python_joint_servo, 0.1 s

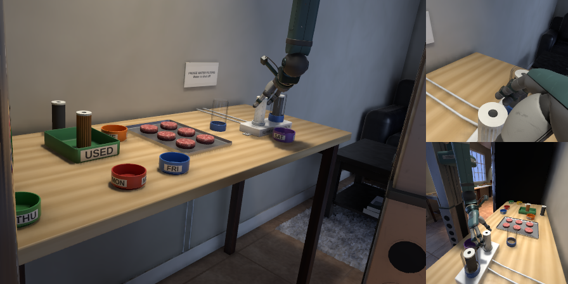R joints 55 88 91 -49 49, 409 -440 113, 58 -4 -81, -3 -100 3, 90, tips 15 -6 124, 21 99 126, 4 99 125. Torso joints 965. Camera -28 836 361, 41 -86 -30, -88 -46 11
arm.servo_j([0.962, 1.532, 1.585, -0.864, 0.847])
arm.gripper.move(0.090)
arm.move_thumb(0.015, -0.006, 0.124)
arm.move_index(0.021, 0.099, 0.126)
arm.move_middle(0.004, 0.099, 0.125)
torso.move(0.965)

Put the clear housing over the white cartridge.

arm.servo_j([0.973, 1.452, 1.686, -0.883, 0.847])
